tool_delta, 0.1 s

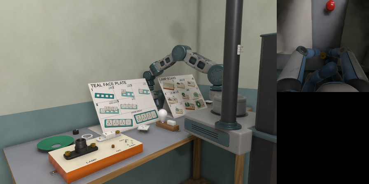R 76 355 1341, 0 100 -1, -100 0 2, 29, tips 0 -24 158, 24 0 158, 0 24 157, 23 0 99. Base. Camera 374, 0 15 99, 100 2 0

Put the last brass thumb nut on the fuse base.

R502498501500500500501t500500500i500500500m500500500r500500500 B500500500
